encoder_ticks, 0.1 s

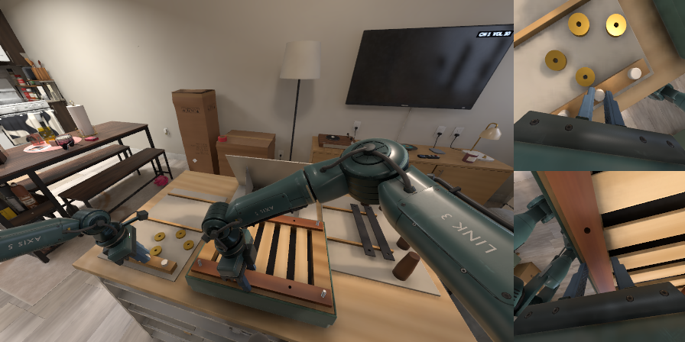R joints 98 -6 -118 88 -76 78 11, 367 24 102, -6 -29 -96, 97 -23 1, 43. L joints 76 71 -102 92 -84 52 -41, 456 375 48, 16 -24 -96, -85 -53 -1, 18. Torso joints 411. Base. Camera 119 1 582, 86 1 -52, 1 -100 0
3165,1984,702,3050,1178,2941,2173,43,2914,2855,890,3100,1090,2635,1579,18,411,0,0,2048

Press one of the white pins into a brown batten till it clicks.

3201,2009,727,3080,1199,2964,2170,43,2946,2877,909,3132,1088,2683,1596,0,411,0,0,2048
